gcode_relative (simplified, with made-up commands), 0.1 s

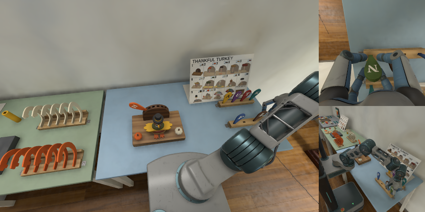R 337 -556 86, 0 8 -100, 70 71 6, 42, tips 0 -30 157, 31 0 157, 0 31 157, -30 0 157. Base. Head -7 54. Camera 12 153 742, 58 -8 -81, -13 -99 0

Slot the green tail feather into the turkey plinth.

G91 G1 X0.0 Y0.0 Z0.0 A0.0 B0.0 C0.0 S34.9
M100 (thumb) 0.0 2.0 0.0
M100 (index) -2.0 0.0 0.0
M100 (middle) 0.0 -2.0 0.0
M100 (ring) 1.9 0.0 0.0
